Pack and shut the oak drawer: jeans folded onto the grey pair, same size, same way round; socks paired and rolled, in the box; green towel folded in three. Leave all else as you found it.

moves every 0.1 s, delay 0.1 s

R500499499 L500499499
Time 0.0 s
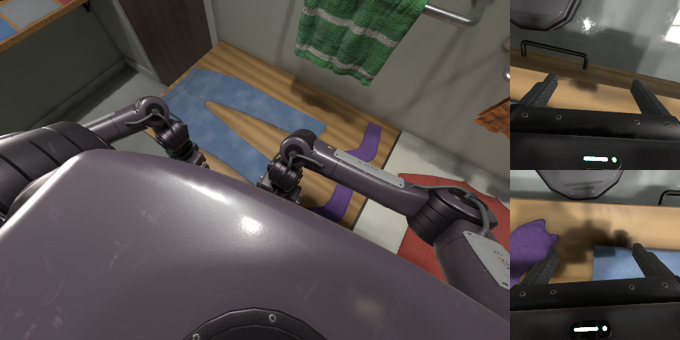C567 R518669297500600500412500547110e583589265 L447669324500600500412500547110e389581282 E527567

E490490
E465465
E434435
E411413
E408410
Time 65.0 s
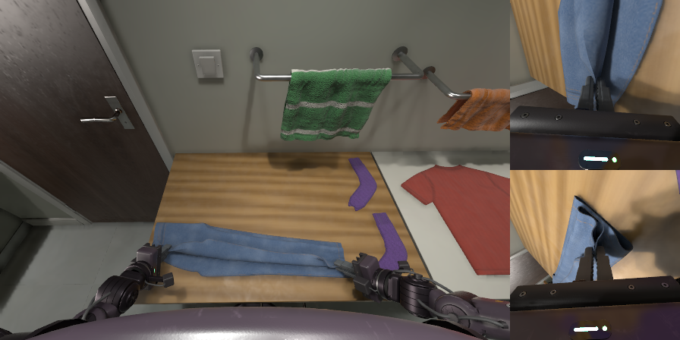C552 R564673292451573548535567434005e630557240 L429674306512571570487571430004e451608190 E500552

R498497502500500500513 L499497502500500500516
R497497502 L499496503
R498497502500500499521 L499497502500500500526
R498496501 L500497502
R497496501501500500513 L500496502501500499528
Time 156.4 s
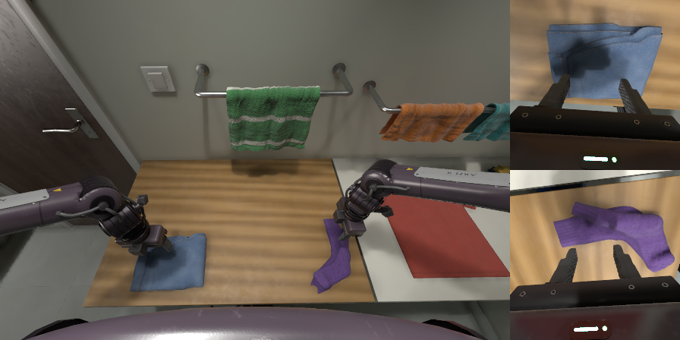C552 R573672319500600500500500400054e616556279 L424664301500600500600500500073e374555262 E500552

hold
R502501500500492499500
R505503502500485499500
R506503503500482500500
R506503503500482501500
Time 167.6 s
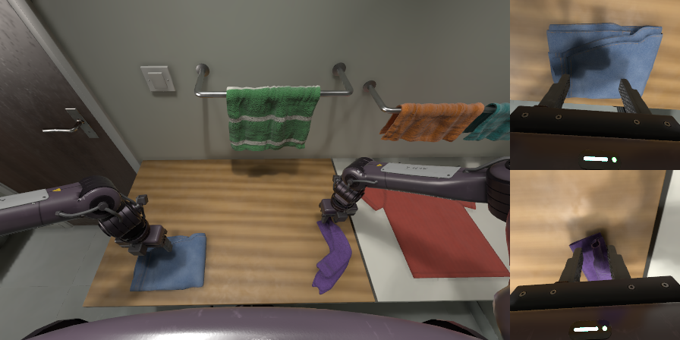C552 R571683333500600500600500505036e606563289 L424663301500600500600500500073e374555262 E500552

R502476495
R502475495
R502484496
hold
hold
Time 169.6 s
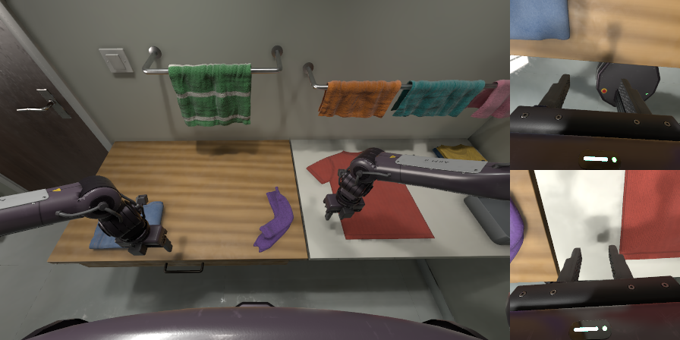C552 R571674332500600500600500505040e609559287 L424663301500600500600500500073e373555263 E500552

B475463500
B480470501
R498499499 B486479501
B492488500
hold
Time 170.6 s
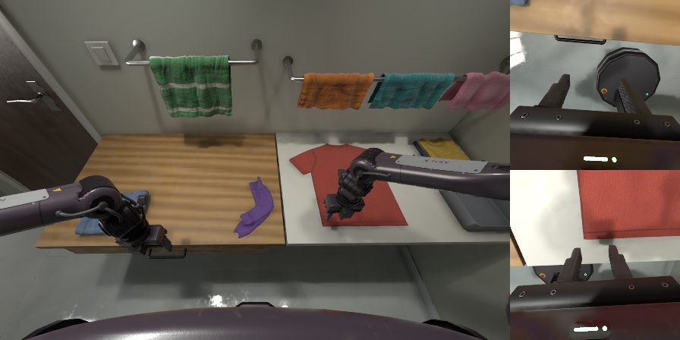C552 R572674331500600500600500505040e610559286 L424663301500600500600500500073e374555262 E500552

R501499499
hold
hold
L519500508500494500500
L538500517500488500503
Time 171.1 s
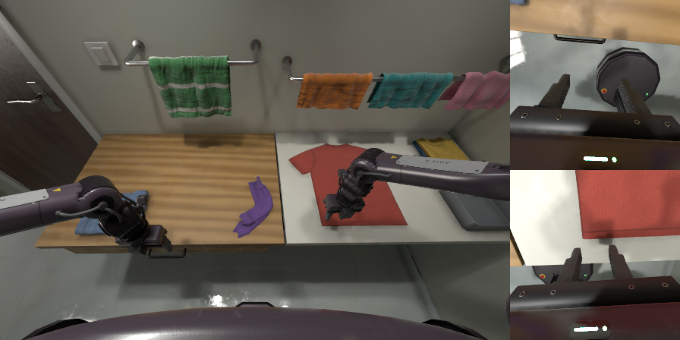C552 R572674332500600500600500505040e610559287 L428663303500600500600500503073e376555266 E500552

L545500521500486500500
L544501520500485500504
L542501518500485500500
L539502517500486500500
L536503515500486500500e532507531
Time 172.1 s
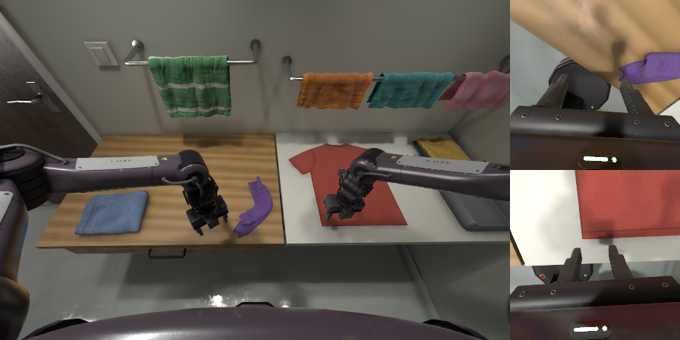C552 R571674331500600500600500505040e609559286 L470667323500600500582500558081e406566298 E500552

L525505511500486500500
L523505510500487500500
L520506510500490500500
L519508509501494499500
L518509508501495499500
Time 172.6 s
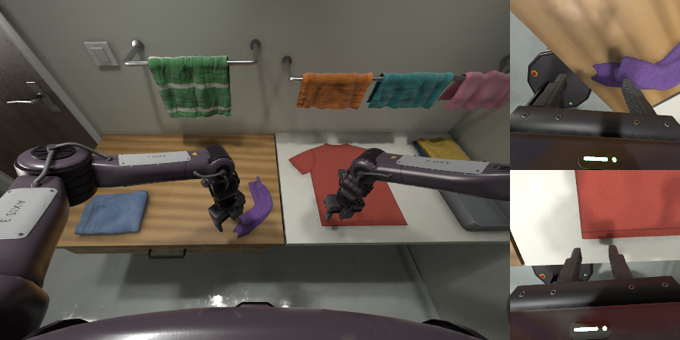C552 R571674331500600500600500505040e609559286 L481671328500600500570500571082e418571303 E500552

L517510507500495500500
L515512507500496500500
L514514506501496500500
L512514505501496500500
L509514504500496500500
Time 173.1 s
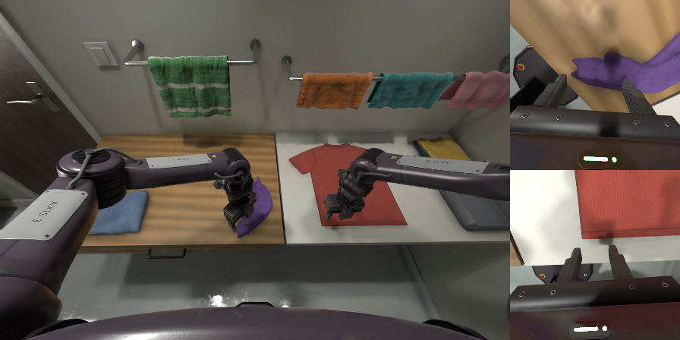C552 R571674331500600500600500505040e609559286 L489678332500600500564500577082e429576304 E500552

L505508502
L501502500
hold
hold
hold
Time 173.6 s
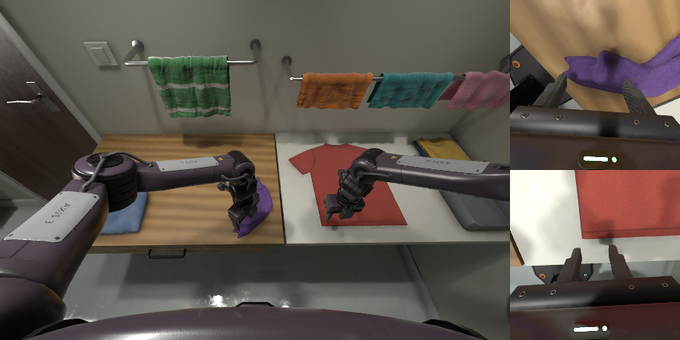C552 R571674331500600500600500505040e609559286 L491680333500600500562500578082e432577304 E500552

hold
L499499499
L498499499
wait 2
L499499499
hold
L499502499500499500497
L499508499
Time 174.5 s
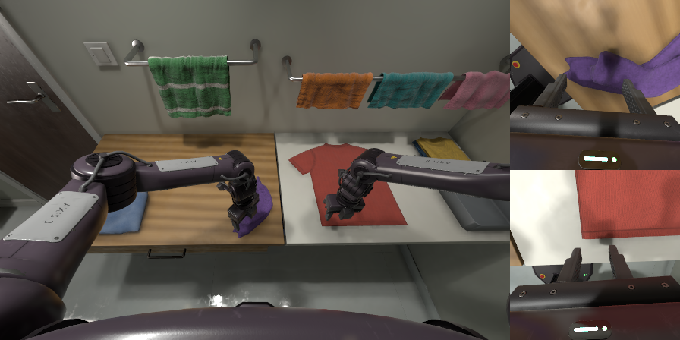C552 R571674331500600500600500505040e609559286 L491681333500600500561500579082e432577304 E500552

L499512499
L500513499
L499513500501500499496
L499513499
L499511499500500500500
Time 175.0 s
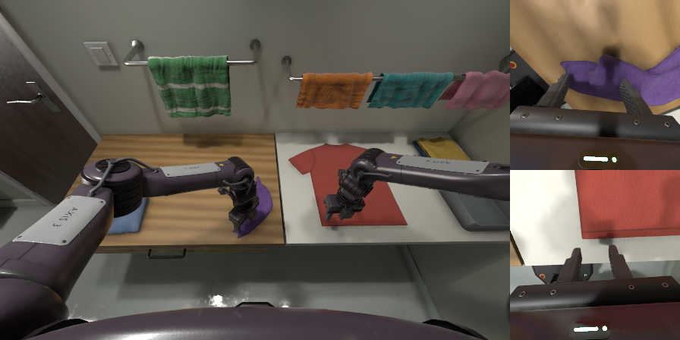C552 R571674331500600500600500505040e609559286 L490688333500600500562500579075e434581302 E500552

L500507499
L499505499
L499505499
L499503499
hold
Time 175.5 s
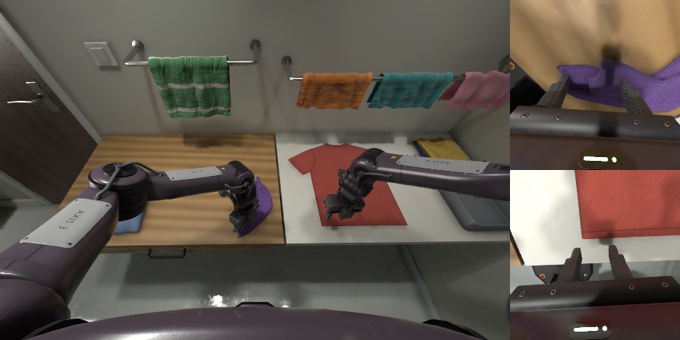C552 R571674331500600500600500505040e609559286 L491691334500600500562499579075e435582302 E500552

L499503500500500500493
L500502501
L501502501499500501486
L501502502
L500502501499500501486
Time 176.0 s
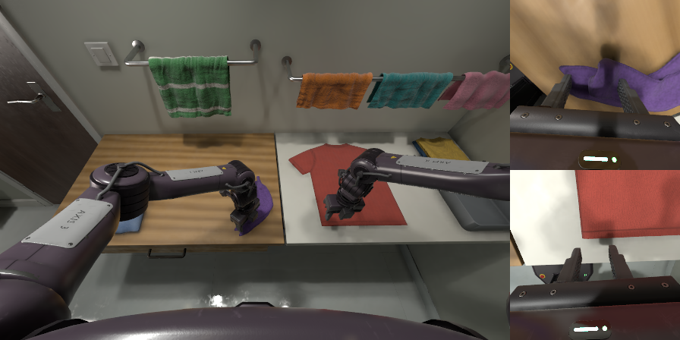C552 R571674332500600500600500505040e609559286 L492691335501600501562499579055e437582302 E500552

L500502501
L500502500499500500493
L500502501
L500502501499500501493
L501502502500500501500
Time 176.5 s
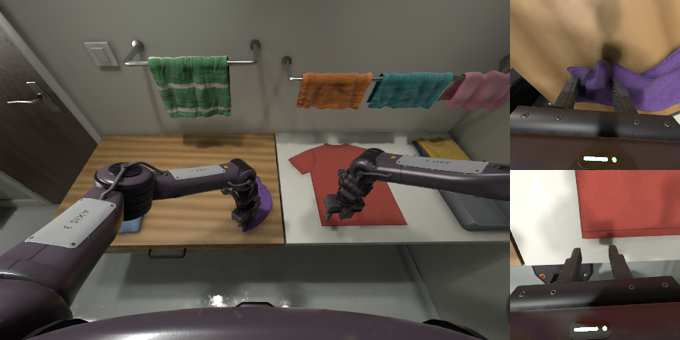C552 R571674332500600500600500505040e609559287 L493691337501600500562499579040e439582303 E500552

L501502501500500501493
L501502502
L500502501499500500493
L501502502
L501502501500500501493
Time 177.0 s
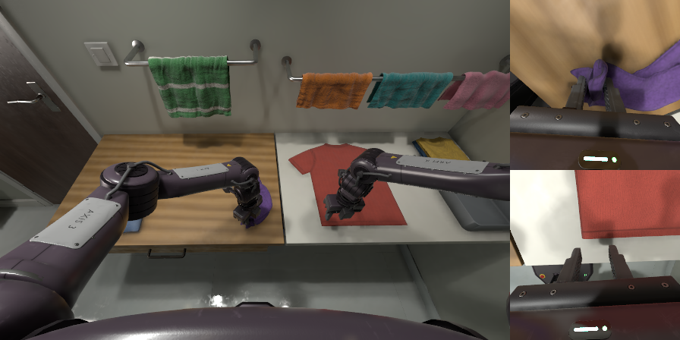C552 R571674332500600500600500505040e609559287 L494691338501600500562500579026e441582303 E500552

L501502502
L501502501500500500491
L501503502500500500491
L501502501499500500496
L501502501
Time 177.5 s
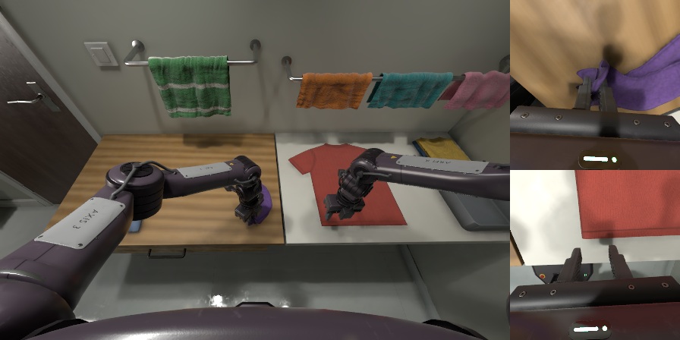C552 R571674332500600500600500505040e609559287 L495691340500600500562500579007e444582303 E500552

L501503501500500500500
hold
hold
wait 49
R496497499505497501500 L501496501
R493494499510495502503 L503489504
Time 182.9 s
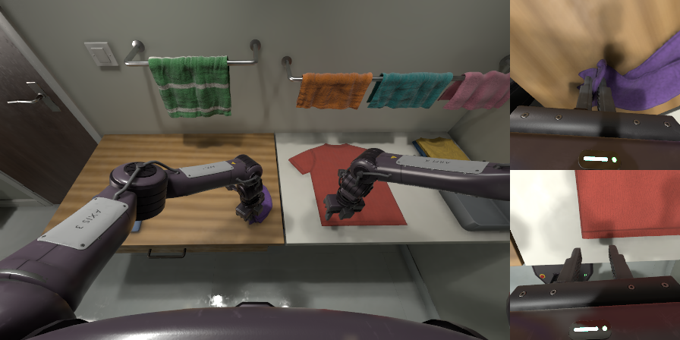C552 R571674332500600501600500505040e610558285 L496690340500600500562500579007e445582303 E500552

R491491498511494503500 L504484505
R490491497511494503504 L504482504
R489492497511494503500 L503481504
R488492498511494503500 L502480504e505488505
R488492499512494503500 L501480505
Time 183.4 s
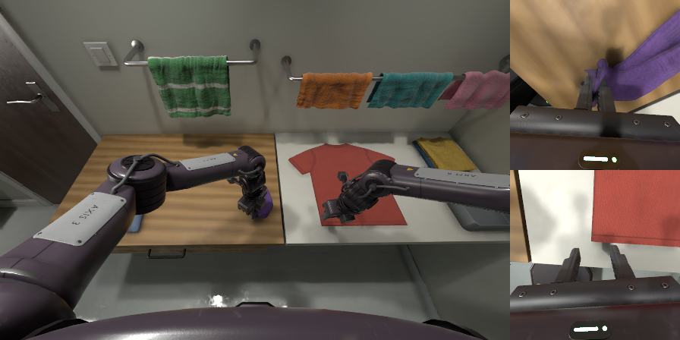C552 R566670331493598521598503517044e617557276 L498682343500600500562500579007e445577305 E500552

R487493498512494503500 L501480505
R487493498511494503500 L501479504
R486493498511493503504 L500478503
R485493498511493503500 L499478503499501498500
R485493498511494503505 L499477503497503496500
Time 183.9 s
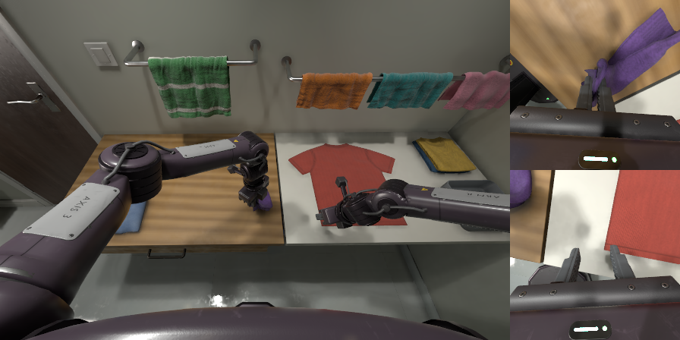C552 R559666330484590540595503530044e622558269 L499671346500600500562500578007e443571307 E500552

R485493498511494503500 L498475504497503495500
R484493498512494503506e504507490 L497474504497503495500
R484493498512494503500e503509491 L498473504497503495500e493482503
R484494498511494503500e502509494 L498473503497503495500e496478504
R483493498511494505500e501510494 L498472503497503495500e496476503
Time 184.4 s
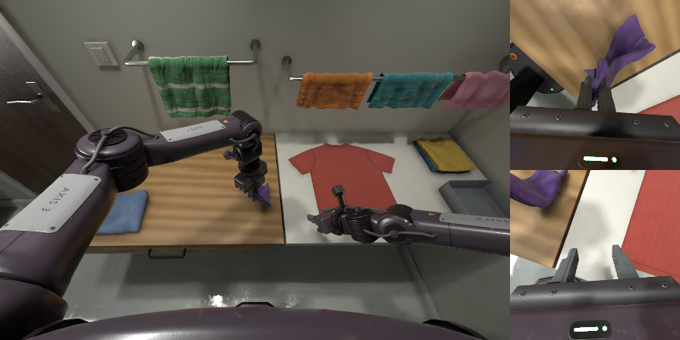C552 R551663330475579556591501541050e624561263 L499657349509599494566498575007e438562309 E500552

R482493498512495508503e500512494 L497472503497503495500e495479502
R481493497512495509500e499512497 L496471503497503495500e495483500
R480493498512495508500 L496471501497503494500e493483501
R479493498513495508500 L496472501497503494500e494482500
R478493497512495509500 L495473500497503495500e496480500
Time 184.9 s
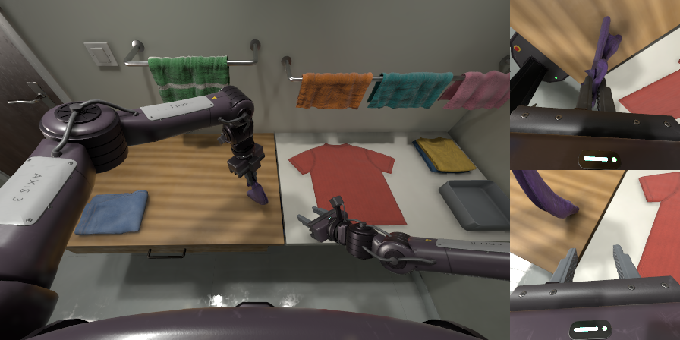C552 R541659330459561568587503550053e623567262 L498642351519597488570495571007e433552310 E500552

R479493498512495509500 L495473499496502495500e496483501
R478493498512495508503 L494473499496501495500e496484499
R477493497512495508500 L493473498496501495500e493483499
R476492497512495508505 L491473498496501494500e495481497
R475493496512495508500 L489474498495500494500
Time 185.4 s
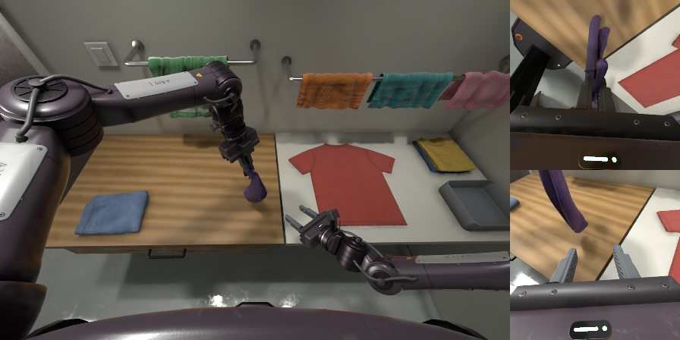C552 R530656329444537574581504559053e618577266 L495627351528594480572493570007e428542308 E500552

R475493496512495509500 L488473499495500494500
R475494496512494509500 L487474498496501495500e494484496
R475494497512495508500 L486474498496501495500e495479495
R475493496512495508500 L486473497495501494500
R476494496511495508503 L487475497496500494500
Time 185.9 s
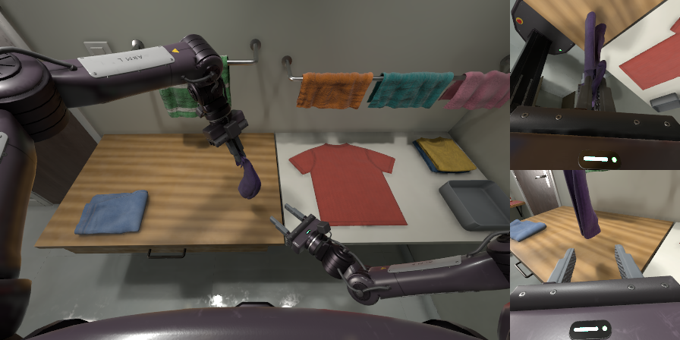C552 R516652327433510573574502567058e608589270 L489613351537589472571492570007e423533306 E500552

R485497497507497505500 L492485498498500497500
L497495498e504495500
hold
R501499499
hold
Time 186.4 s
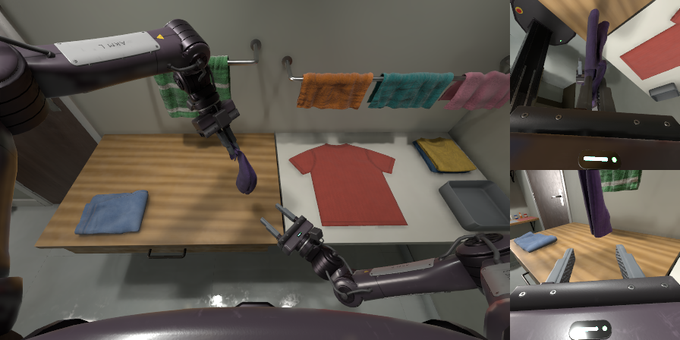C552 R511651326430500571571500570061e605593271 L486607351540586470571491570007e422530305 E500552

hold
hold
hold
hold
R499499499 L500500497
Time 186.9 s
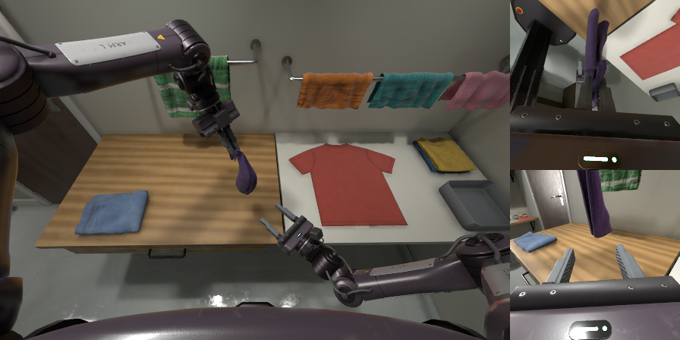C552 R512651326430500571571500570061e605593271 L486607351540586470571491570007e422530305 E500552

hold
hold
hold
hold
hold
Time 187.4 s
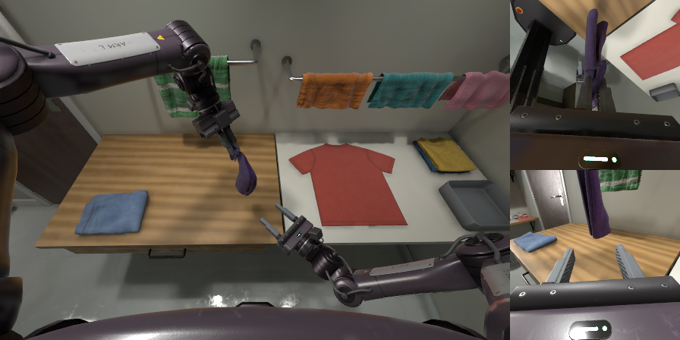C552 R511651327430500571571500570061e605593271 L486608351540586470571491570007e422531305 E500552

hold
hold
hold
hold
hold
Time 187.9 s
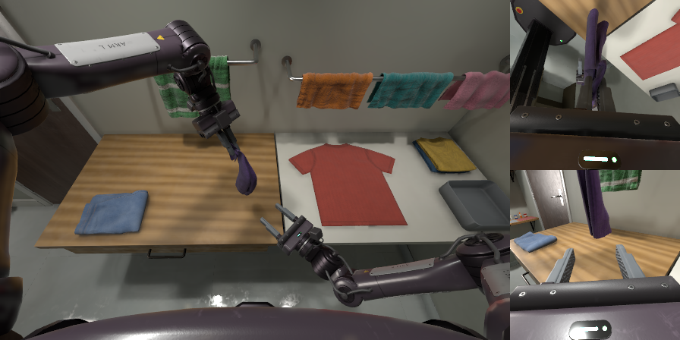C552 R511651327430500571571500570061e605593271 L486608351540586470571491570007e422531305 E500552

hold
R492500510501500501504
R484500520503500502509
R480500524503500502500
R481500524502500503514
R482500523502500503500
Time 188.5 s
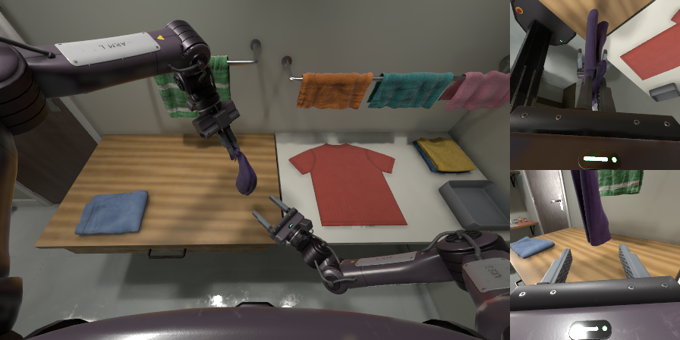C552 R503652338430494571571500570075e597598274 L486608351540586470571491570007e422531305 E500552

R482500522503500502500e476509511
R483498520503500502500
R483496518
R484497516501501501500
R484496516502501502500
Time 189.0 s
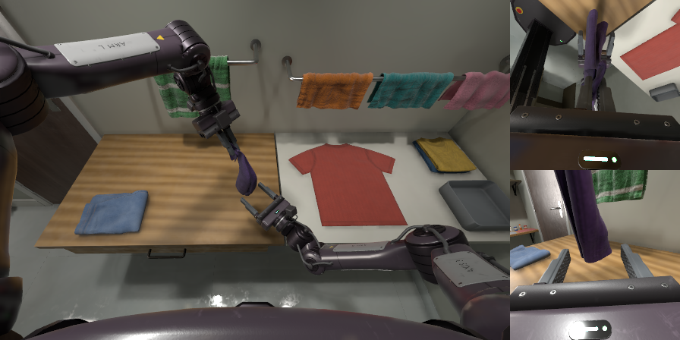C552 R495651348430489571571500570075e586602279 L486608350540586470571491570007e422531305 E500552

R484496515
R485495515501500501491
R490497509
R495498503501500500481
R498499499
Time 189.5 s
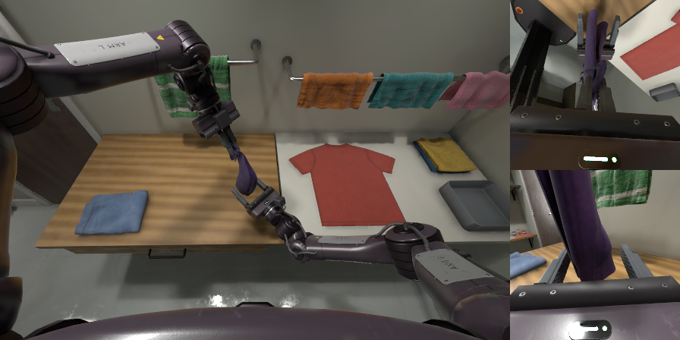C552 R488650355431486571571500570075e580604280 L486608350540586470571491570007e422531304 E500552

R497499498500500500471
R496499499
R495498500500500500461
R494498500
R494498500500500500468
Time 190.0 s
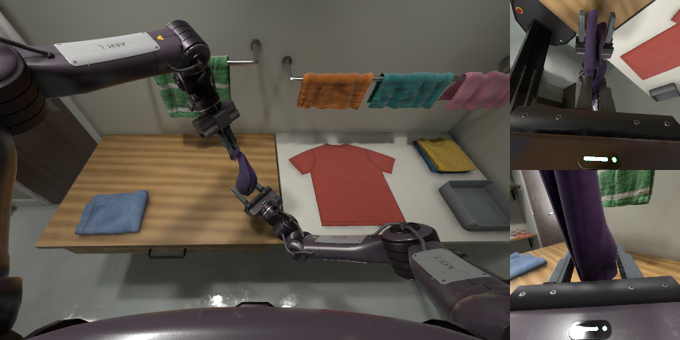C552 R486649355431486571571500570036e578604281 L486608350540586470571491570007e422531304 E500552

R494499500
R494499500500500500490
R495499499
R497498499500500500491
R498498499500500500491
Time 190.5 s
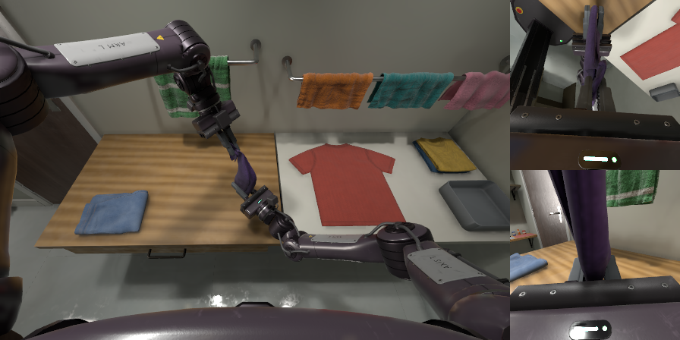C552 R483649355431486571571500570010e576605281 L486608350540586470571491570007e422531305 E500552

R498498500500500500497
R498499500
R498499500500500500497
hold
hold
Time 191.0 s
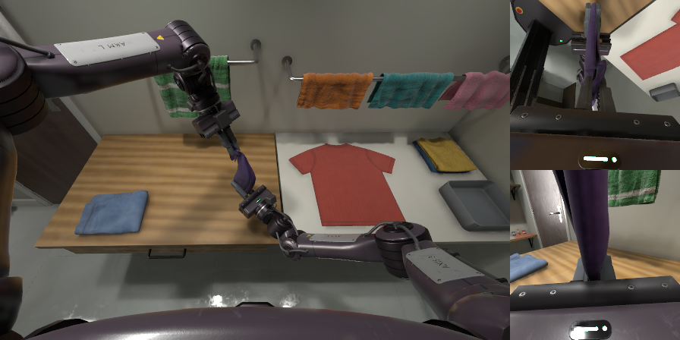C552 R482649356431487571571500570005e575605281 L486608350540586470571491570007e422531304 E500552

hold
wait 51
R500499498494499506500 L496500494501501499500
R500499498488498513500 L491502490503502498500
R500499499486497515500 L490503489505502497500
R500499499485497515500 L492502491505501496500
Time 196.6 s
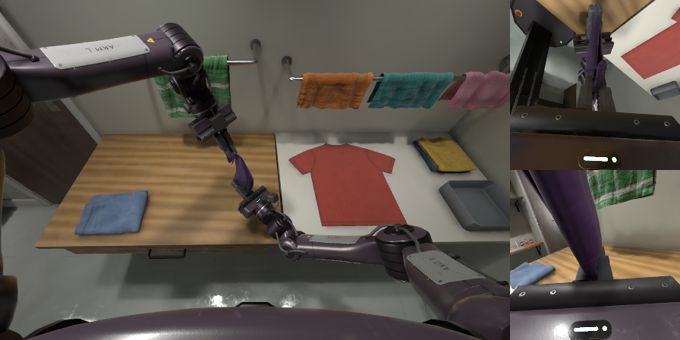C552 R482649355431486571568521571005e576606280 L483609348542586472572487568007e414532302 E500552

R500499499482496518500 L495503494506501495500
R501499499479496521500 L496504495506501495500
R501499499477496523500e500504495 L496504495506501496500
R501500499477495524500 L496505494507500496500
R500499499477495524500 L496505494507500495500
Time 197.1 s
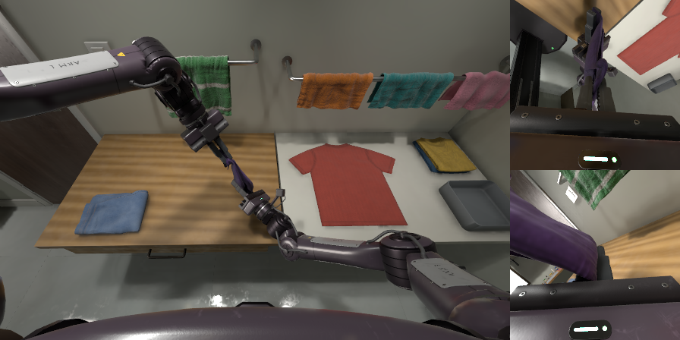C552 R482649356431486571544570557005e577608276 L481611345549585482571473565007e402536296 E500552

R500499498476495523500 L495505495506501495500
R500498499477496523500 L495506495506501495500
R501500499477496524500 L497507496506501495500
R501499499477495524500 L498506496506501495500
R501499499476495524500 L498506497507501495500
